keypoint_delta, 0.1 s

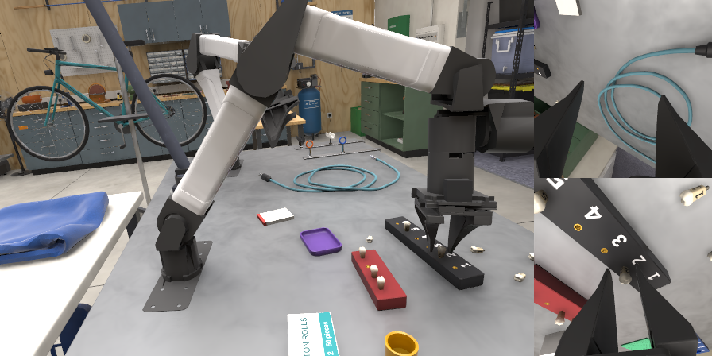R 244 288 453, -6 97 -22, 97 0 -25, 24. L -3 191 865, 26 87 -43, -2 45 89, 75. Camera 326, -3 32 95, 100 9 0

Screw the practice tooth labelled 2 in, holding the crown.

R487500502526500483519499514 L500500500
